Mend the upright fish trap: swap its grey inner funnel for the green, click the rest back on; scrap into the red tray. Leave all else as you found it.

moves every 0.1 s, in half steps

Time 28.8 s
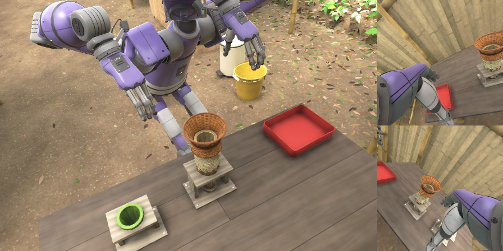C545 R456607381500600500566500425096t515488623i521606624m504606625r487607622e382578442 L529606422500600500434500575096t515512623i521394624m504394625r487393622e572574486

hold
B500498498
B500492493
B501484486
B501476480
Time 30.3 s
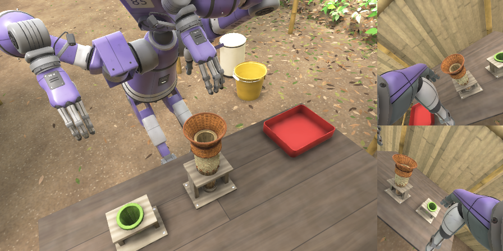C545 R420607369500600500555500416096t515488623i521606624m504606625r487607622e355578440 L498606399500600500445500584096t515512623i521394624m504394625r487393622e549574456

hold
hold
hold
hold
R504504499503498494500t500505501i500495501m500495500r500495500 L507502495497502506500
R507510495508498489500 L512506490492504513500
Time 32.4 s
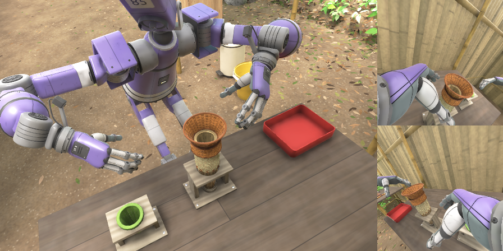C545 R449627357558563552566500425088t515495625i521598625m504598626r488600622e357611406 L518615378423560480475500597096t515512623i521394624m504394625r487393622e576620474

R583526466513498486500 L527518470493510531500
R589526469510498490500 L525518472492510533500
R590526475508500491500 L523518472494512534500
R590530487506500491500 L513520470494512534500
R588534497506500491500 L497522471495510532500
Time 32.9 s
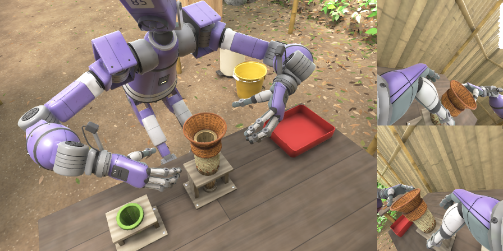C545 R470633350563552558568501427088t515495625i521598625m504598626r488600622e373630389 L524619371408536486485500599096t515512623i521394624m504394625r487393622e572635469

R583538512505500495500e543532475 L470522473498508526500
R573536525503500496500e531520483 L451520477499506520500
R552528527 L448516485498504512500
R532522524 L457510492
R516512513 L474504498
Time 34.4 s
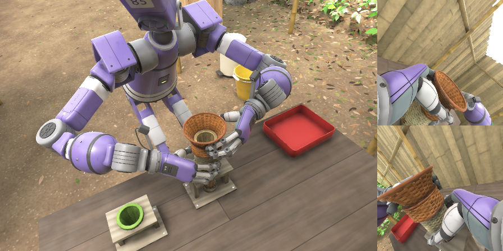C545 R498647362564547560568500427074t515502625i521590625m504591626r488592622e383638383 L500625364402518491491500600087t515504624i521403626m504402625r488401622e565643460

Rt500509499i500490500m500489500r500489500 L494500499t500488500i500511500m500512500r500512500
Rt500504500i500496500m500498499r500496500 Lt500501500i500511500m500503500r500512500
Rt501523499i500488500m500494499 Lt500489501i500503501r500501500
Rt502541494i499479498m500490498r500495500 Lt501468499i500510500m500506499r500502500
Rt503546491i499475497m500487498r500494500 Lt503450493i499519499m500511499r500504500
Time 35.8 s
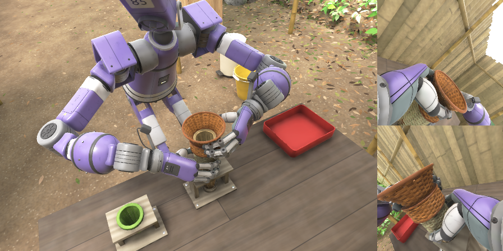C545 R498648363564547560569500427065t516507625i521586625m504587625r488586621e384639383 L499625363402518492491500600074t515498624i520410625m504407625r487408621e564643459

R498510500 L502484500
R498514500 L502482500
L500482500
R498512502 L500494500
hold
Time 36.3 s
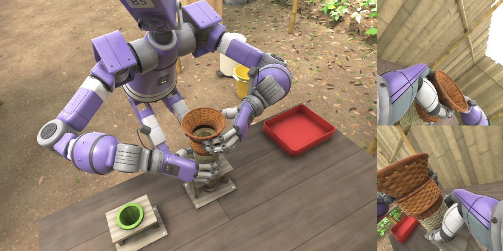C545 R498648363565547560568499427064t518507625i522586625m504587625r488585621e384639384 L499621363402518491491500600073t517497625i520411625m504407625r487408621e565641459

R500512502
Rt499545489m501485498r500493500 Lt500452490r501509501
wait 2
R498504500t498524497i499486499m500492499r500497500
R498496500t500501500i499500500m499500500r500500499
R498494500t500499500i500501500m500501500r500501500
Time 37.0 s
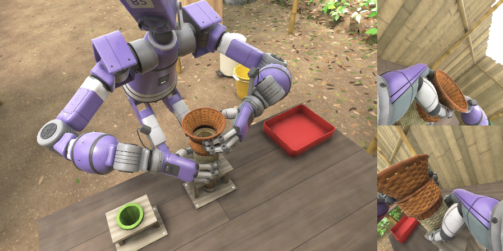C545 R498648363565547560568499427066t517506625i522586625m505587625r488586621e384639383 L499621363402518491491500600073t517497625i520411625m504407625r488408622e565641459

R498496500502500500500t501499500i500501500m500501500r500501500 L500498500t499452490r500508500
Rt501499500i500501500m500502500r500502500 L500484500
Rt501498500i500502500m500502500r500503500 L500468500
Rt500492500i500508500m500508500r500508500 L504456501
Rt499490500i500512500m500511500r500511501 L514452500501500496500
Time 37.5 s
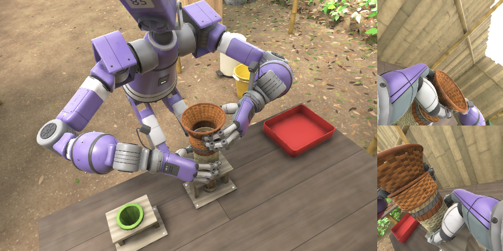C545 R498648363564547560568500427076t518500625i522592625m504592625r488591621e384639383 L500616363402518491491500600073t516497624i520411625m504407625r487407621e565638458

Rt498494500i499508500m500508500 L542466501502498490500
Ri499502500m500502500 L568484504501496482500
R500500500 L593498504502496476500e521462520
Rt499501500i500499500 L601506503502498474500t499453490
Ri500499500 L607508504503496472500
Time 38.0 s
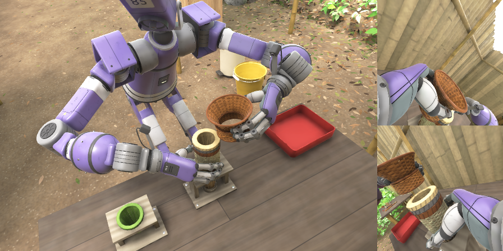C545 R498648363565547560568500427090t516494625i521599625m504599625r488599622e383639383 L516612364406532489489500599073t516497624i520411625m504407625r487407621e569629461

L603510504505496472500
L607510504505496470500
L601514503503496470500
L597522503504496466500
R498498498 L589532503506496465500
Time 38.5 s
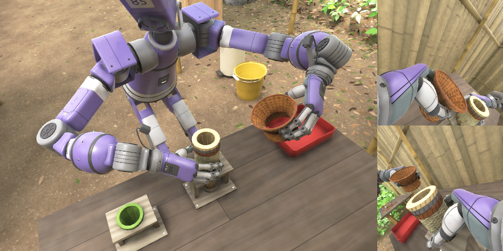C545 R498648363565547560568500427088t515495625i521598625m504599625r488599622e383639383 L548617365420559488485500599073t515497624i520411626m504407625r487407621e571621462

R486488487 L573542502506494463500
R475478477498500502500 L557552502506494463500e505486509
R474468475493498507500 L536560502506494463500e508496512
R479462478487498514500 L522568502506494463500e509506516
R488458486482496519500 L510572500508496465500e507506515
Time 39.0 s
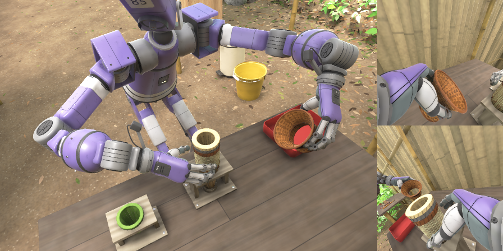C545 R493641358561553558569500427088t515495625i521598625m504599625r488599622e383635383 L563633366446584489480500598073t515497624i520411626m504407625r487407621e572619464

R493454493478496523500 L506574499508496465500e506508513
R497454495475496526500 L504576499508494463500
R497454495475496526500 L504576499508494463500
R499454494473496526500 L506578499508496465500
R501456496474496524500 L504576499508496465500
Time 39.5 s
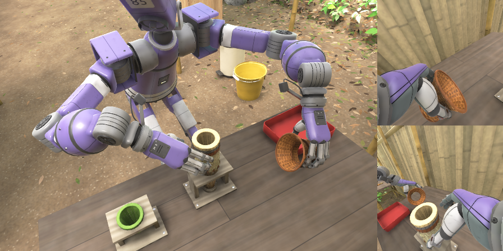C545 R491630355544578545572500430088t515495625i521598625m504599625r488599622e390626377 L566654366477597494475500597073t515497624i520411626m504407625r487407621e573622466

R504458503474496524500 L504576499510496465500
R507466507474496524500 L502570500509496469500
R516474513474496524500 L502560500506496479500
R521480520474496524500 L500548500502498488500t499463495i501519499m500513499r500507500
R526484525473496526500e545462487 L502540500t499487500i501506500m500504500r500502500e498510498
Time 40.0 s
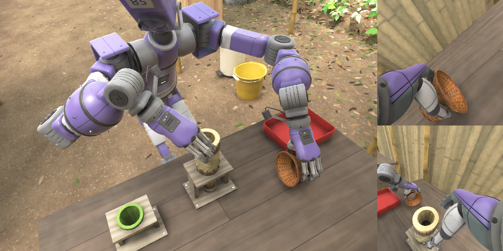C545 R493622357523594525574500433088t515495625i521598625m504599625r488599622e401617373 L567672366501600500472500596073t515497624i520411626m504407625r487407621e571626464

R528488527474496524500 L500532500t500501500i500499500m500499500r500499500
R528490527474496522500 L500518500t500501500i500499500r500499500
R526492527476496522500 Lt500501500i500498500m500498500r500498500
R521492522481496517500 Lt500501500i500497500m500497500r500497500
R516496515486498512500 Lt500504500i500494500m500495500r500495500
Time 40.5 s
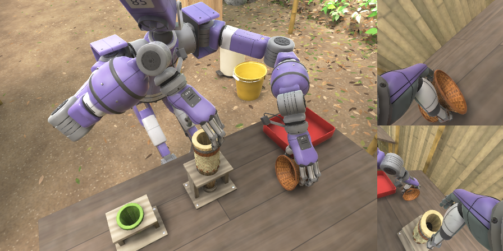C545 R499619363503600503576500435088t515495625i521598625m504599625r488599622e413608371 L567676366501600500472500596080t515501624i520408625m504404625r487404621e571628464

Lt500510499i500492500m500490500r500490500
R502500502498498502500 L500498500t500511499i501488499m500491500r500490500
L500484500r500494500
L500466500t500502500
L500448500
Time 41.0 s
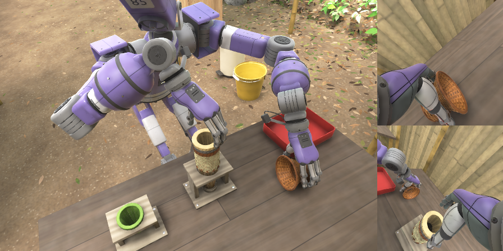C545 R500619364500600500577500436088t515495625i521598625m504599625r488599622e415607371 L567673366501600500472501596096t515513623i521395624m504394625r487393621e571626464

L500438500
L500446500
L500460500
L500480498
hold
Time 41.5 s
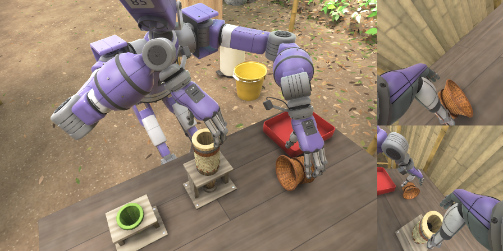C545 R500619364500600500577500436088t515495625i521598625m504599625r488599622e415607371 L567661366501600500472500596096t515512623i521395625m504394625r487393621e571621463

L500500500
hold
hold
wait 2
R502510500 L488492498499502508500t500493502i500505501m500505500r500506500
R502522500 L474482498497506516500i500505501
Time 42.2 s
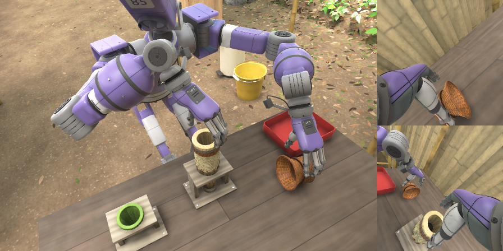C545 R500621364500600500577500436088t515495625i521598625m504599625r488599622e415608371 L565660365497600499473500596095t515509624i521400626m504397625r487397621e571621463

R502526500 L458474495494510523500t500494501m500505500r500505500e502494502
R502526500t500502500i500497500m500497500r500498500 L449466491493514529500m500504500r500503500
R500524502t500508500i500491500m500491500r500493500 L445460490492514533500
R500520500t500511500i500488500m500488500r500489500 L443462492494514535500
R500510500t500511500i500488500m500488500r500489500 L441462492496516534500
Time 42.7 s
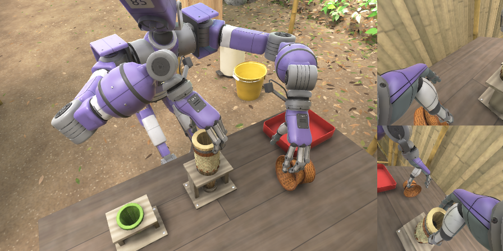C545 R500627364500600500577500436071t515503625i521588625m504589625r488590622e414611371 L550650363469595496486500599087t515505624i521405627m504401625r487401621e571621462

R500504500t500506500i500495500m500494500r500489500 L441462490496516534500
Rt500512500i500495500m500498500r500495500 L443464490496514534500t500494501i500495499m500502500
Rt501527499i500488500m500495500 L443466490498514536500t500501500i500493498m500500501
Rt502539495i500481499m500490499 L443464488498514534500t500501500i500497498m500499500
Rt502537495r500494499 L441464488498514534500m500499500
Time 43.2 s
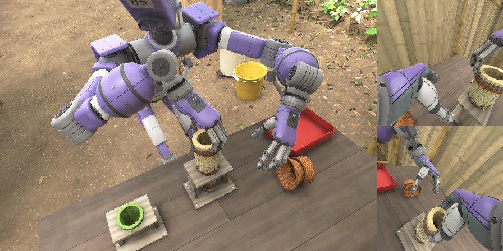C545 R500627364500600500577500436068t516506625i521587625m504589625r488585622e414611371 L534640361442582499499500600087t515504625i520402626m504402626r487401621e567624456

Rt502536494i499478498m500487498 L441472490500514535500
L444480492502514535500e478514474
Rt501536494 L444496496504516535500e477524478
Rr501494500 L445516499502514533500t500497500i501493498m500501500e479538482
L445534503503512531500t501485502i501500500m500504500
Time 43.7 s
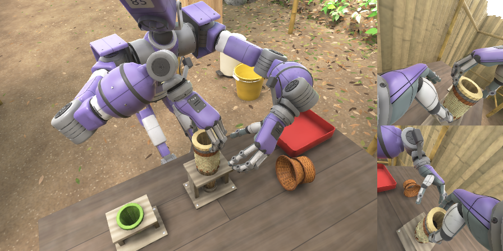C545 R500627364500600500577500436067t516505625i521587625m504589625r487583622e414611371 L516637360418557511514500599084t515502625i521403627m504402625r487401621e561631450

L444544507503510527500t501474501i500507501m500508500
L443544511503508517500t500505499i500497498m500499500
L445538511503504509500t499510498i500490497m500501500r500503500
L452528508t499507498i500493497m500506500r500509500
L460524507t500493499i500501498m500512500r500513500
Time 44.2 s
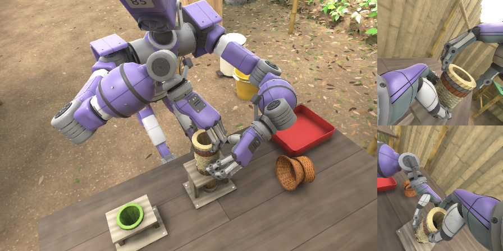C545 R500627364500600500577500436067t516505625i521587625m504589625r487583622e414611371 L503646362413547516518500598078t515498625i521403627m504407625r487405621e557642450

L477514504t500490500i500505499m500512500r500513500
Lt500501500i500508499m500499500r500505500
Li500510500m500499500r500500501
L498500502i500510500r500499500
Rt500537494 Lt501486500i500503500m500505499r500502500
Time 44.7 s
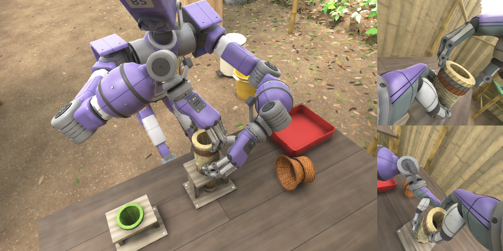C545 R500627364500600500577500436067t517505625i521587625m504588625r487582622e414611371 L500648363413547516518500598069t515496624i521413626m504411626r487413622e557644450

Lt502471497i500510500m500509499r500503500
Lt503461493i500517499m500511498r500505500
Lt502463494i500519499m500512499
Rt498537494m501488499 Lt502463493i500521498m500514498r501506500
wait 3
R500498500500486500500 L500500500
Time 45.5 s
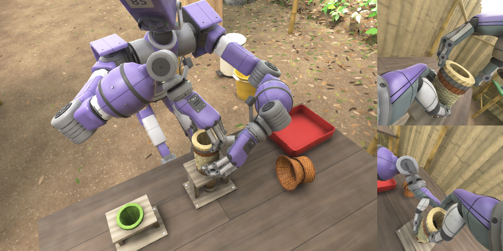C545 R500627364500600500577500436067t516505625i521587625m504588625r487583622e414611371 L500648363413547516518500598065t515493625i521412625m504412625r488414622e557644451

R500496500500470500500 L500502500
R498492500500466500500 L500504500
R498486500500466498500 L500504500
R500482502500468498500
R500476502500474500500
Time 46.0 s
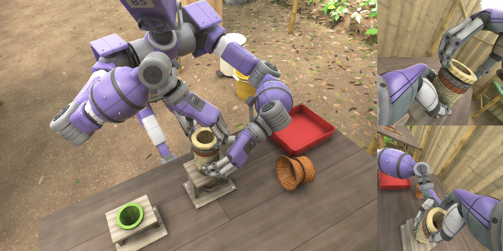C545 R500625364500600500593500462067t515505625i521587625m504589625r487583622e412613371 L500648363413547516518500598065t517493625i521412625m504412625r488414622e557644451

R500462502500482500500e506476501
R502446500500488500500e510468502 L500504500t499462492
R500450500 L500500500
R500460500 L500500500
R500478500
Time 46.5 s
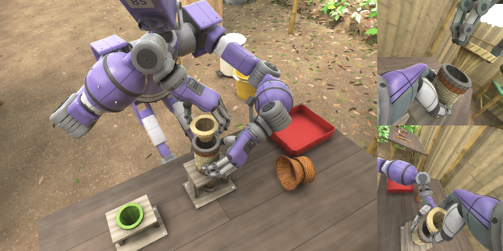C545 R500613364500600500595500469067t514505625i521587625m504589625r487583622e415607371 L500648363413547516518500598065t516493625i521412625m504412625r488414622e557644451

hold
L500500500
hold
R496500497t502539493i499478497m500487498 Lt499471496i500515499m501510499r500504500
R482498489t502541492i499477497 L502498500t500490500i500505500m500503500r500501500
R464498475m501486498 Lt500501500i500499500m500499500r500499500
R442498461500502500500 Lt500501500i500499500r500499500
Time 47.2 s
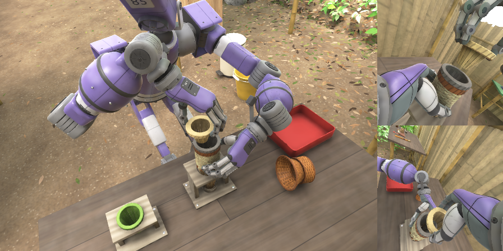C545 R497612363500600500595500469067t514505625i521586625m504588625r487583622e412607372 L500648363413547516518500598067t515494625i521412625m504412625r488414622e557644451

R425500451500504500500 Lt500501500i500498500m500498500r500498500
R416506447500504500500 Lt501501500i500498500m500498500r500497500
R416514447 L504498499t501505500i500495500m500495500r500494500
R420528448500502500500 L519488495t500510500i500490500m500490500r500490500
R422542448500504500500t503542492i498477497e435520521 L534478494498500498500r500491500
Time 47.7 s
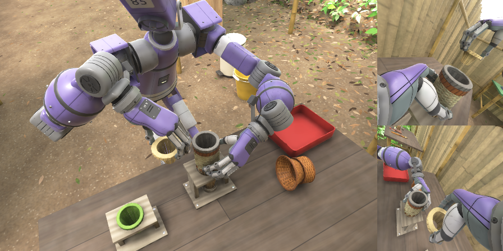C545 R476614349500600500594500467067t514505625i521586625m505588625r487583622e396612375 L501647363413547516518500598077t516499625i521407625m504407625r487408622e557643450

R427552453e439522524 L536470494498498489500t499504500i500497500m500496500
R429556455500504502500e445522525 L529466495497496481500
R429558455e447520527 L519460495497494473500m500501500
R431558456500502500500 L510460500495494469500
R433562456500502500500 L508456499494494464500e514438500
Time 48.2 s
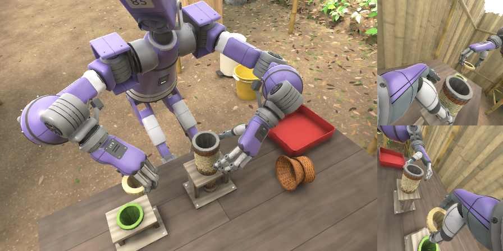C545 R455631335500600500593500464067t515505625i521586625m505588625r487583622e381618382 L509637361423563511514500599089t515505625i521401625m504401625r487401622e561632450

R442562461500502500500 L506458499496492465500e510432500
R460558473 L504460499496492465500
R474556483 L502460500496492465500
R487556494 L496464501498492465500
R496554499 L487470502498494465500
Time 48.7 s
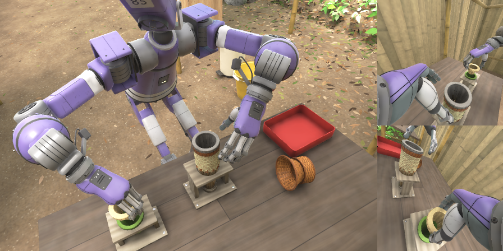C545 R444647329500600500593500463067t515505625i521586625m505588625r487583622e374621387 L511628361448585504507500600089t515505625i521401625m504401625r487401622e561615449

R500552500 L479476503498494463500
R500550500 L471482503498494463500
R498538500 L467486504498492465500
R500528500 L462488506500492465500
R500522500 L462490506500494465500e462444483
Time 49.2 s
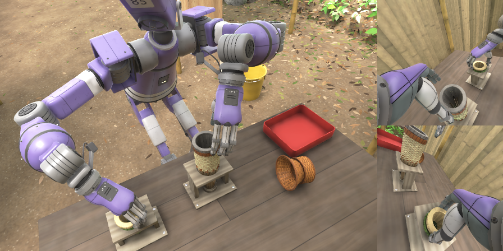C545 R444658328500600500593500463067t515505625i521586625m505588625r487583622e372623388 L505623361476597500501500600089t515505625i521401625m504401625r487401622e555601445

R500526500 L462492506500494467500e458446483
L471494503500494474500e464466484
R498516498 L480496501501496482500e472478487
L490498498502498490500
hold
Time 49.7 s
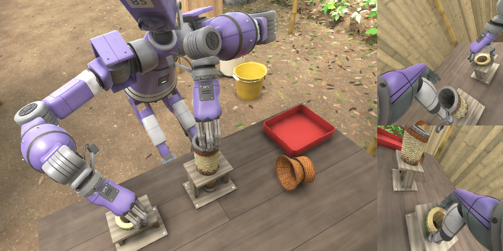C545 R444659329501600500593499463067t517505625i520586625m505588625r487582622e372624388 L498622363500600500496500600089t515505625i521401625m504401625r487401622e547592442

L500502498
hold
R498514498t499532496i499483499m500491499r501497500
R498506498t500511500i500494500m500497500r500499500 L500512498
R498498498t500499500i500501500m500501500r500501500 L500522500
R500498498t500499500i500501500r500501500 L500528500
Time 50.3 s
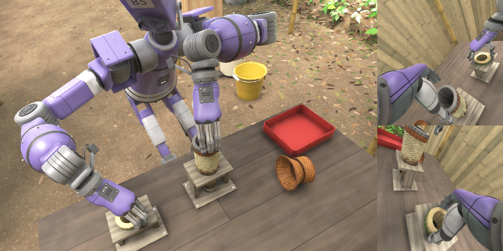C545 R444659328500600500593500463070t517503625i521587625m504589625r487583622e372624388 L498624363500600500496500600089t515505625i521401625m504401625r487401622e547593442

R500498500t500499500i500501500m500502500r500502500 L498526500t500498500i500503500m500503500r500502500
Rt500499500i500502500m500502500r500503500 L498522500t500492500i500508500m500508500r500507500
R500494500t499496500i500507500m500505500r500507500 L500518500t500489500i500511500m500512500r500511500
R500476500t499492500i500511500m500509500r500515500 L500512500t500490500i500511500m500512500r500511500
R502456500500502500500t498494500i500508500m500507500 Lt500490500i500510500m500510500r500511500
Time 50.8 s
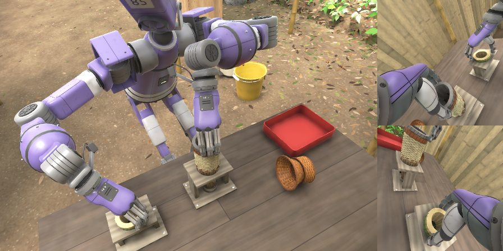C545 R444657328500600500593500463083t516497625i521596625m504595625r487592622e372623388 L498629363500600500496500600070t515497625i521412626m504411625r488412622e548596441

R509448506507504497500i500503500 Lt500488500i500504500m500502499r500503500
R521452510513506494500t499500500 Lt501473499i499510500m500504499
R532466516520508491500e521492483 Lt502461495i499517499m500508499
R541484519526512488500 Lt502464495i499519499m500511499
R547494522531514485500 Lt502464494i499522498m501514498r500502500
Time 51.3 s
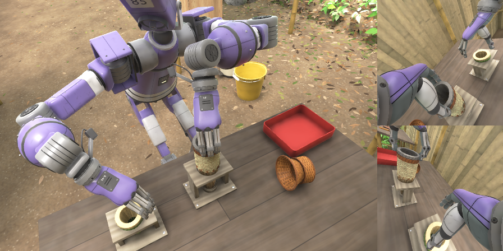C545 R451646332507599514590500457089t515494625i521599625m504599625r487599622e377622385 L498629363500600500496500600067t515493625i521411626m503410625r487415622e548596441

R549496525531514485500 Lm501515498r500503500
R549494525531514483500
R547496524529514483500 Lr500505499
R546496526530514481500
R546496526528514480500
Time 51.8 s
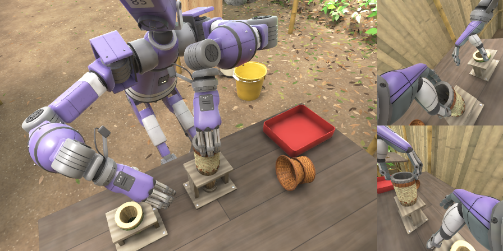C545 R465645340525588539584500445089t515494625i521599625m504599625r487599622e381625382 L498629363500600500496500600067t515494625i521412625m504411625r487417622e548596441

R545496524528514480500
R547496524528514480500
R546496526526514478500e495506503
R546496526526514476500
R546498528526514476500
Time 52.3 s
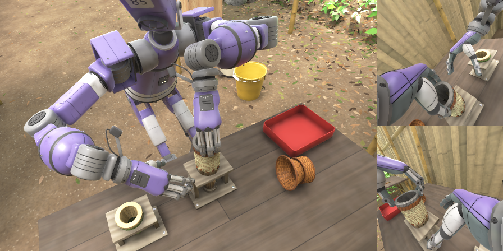C545 R478643348547569555576500435089t515494625i521599625m504599625r487599622e381627383 L498629363500600500496500600067t515494625i521412625m504411625r487417621e548596441

R548500529524514478500
R548502529522512479500
R549508533520510481500
R546518536512508488500
R542524538505504493500t500502500i500497500m500497500r500498500
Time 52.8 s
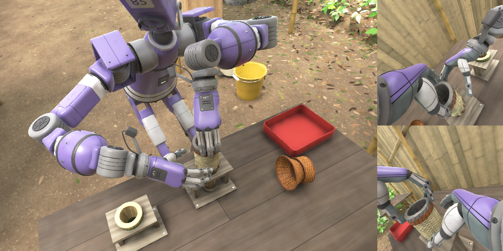C545 R491643356563549560569500428089t515494625i521599625m504599625r487599622e381632383 L498629363500600500496500600067t515494625i521412625m504411625r487417621e548596441

R539524535t500508500i500491500m500491500r500493500
R530520527t500511500i500488500m500487500r500489500
R518512515t500510500i500488500m500488500r500489500
Rt500510499i500501500m500495500r500489500
Rt500505500i500497500m500499500r500495500 Lt500463493m501513498r501503500
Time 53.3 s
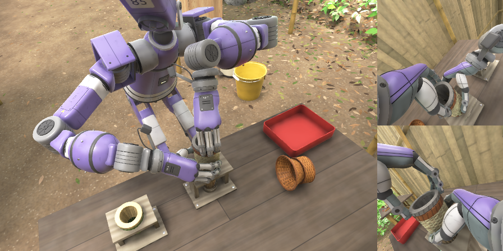C545 R499648363565547560568500427068t515505624i521588625m504588625r487586622e383634382 L498629363500600500496500600067t516494625i521413625m504411625r487417621e548596441

Rt501519500i500489500m500495500r500498500
Rt501532497i500481499m500490499r501496499
Rt501536495i499480499m500488499
Rt501536493i499479498m500486498r500495500
Rr500494500
hold
Rt501536494i499479498
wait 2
R500504500 L500492500
L500482500
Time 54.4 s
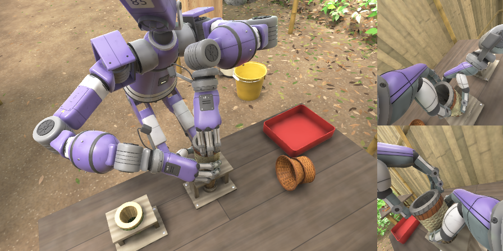C545 R499648363565547560568499427065t516507625i521586625m504587625r487586622e383634382 L498629363500600500496500600067t515494624i521412625m504411625r487417622e548596441

R498506500 L500472500
R498508500 L500460500
L500438500
R500504502 L500414502e479458504
R500502502 L500410502e475452506
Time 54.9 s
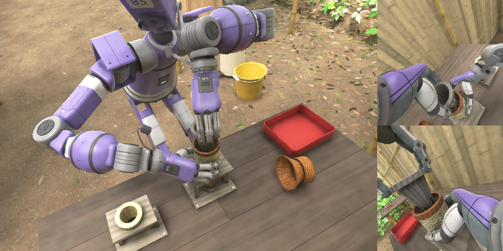C545 R499648363565547560568499427065t517507625i521586625m504587625r487586622e383635382 L498613363500600500496500600067t515494624i521412625m504411625r487417622e545590442

R500500500t499528497i499484499m500490499r500496500 L504408503e474454508
Rt500509500i500495500m500497500r500499500 L520428512499500504500e495468515
R498500500t501500500i500501500m500501500r500501500 L540450525499500508500
R500500500t501499500 L566480540500500514500
Rt500499500i500502500m500502500r500502500 L582502553499500518500
